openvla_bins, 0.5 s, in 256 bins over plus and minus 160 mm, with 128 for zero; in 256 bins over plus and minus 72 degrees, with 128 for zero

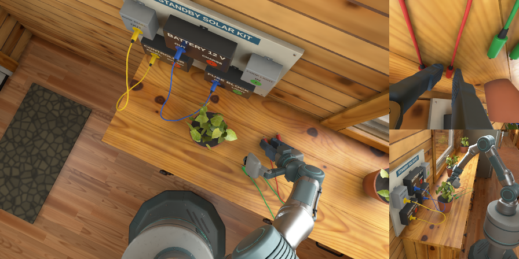R 253 54 1137, -33 -39 86, -94 18 -28, 24. Base. Camera 1154, 0 -14 -99

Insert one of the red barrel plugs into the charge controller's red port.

130 129 132 128 128 128 51 128 128 128
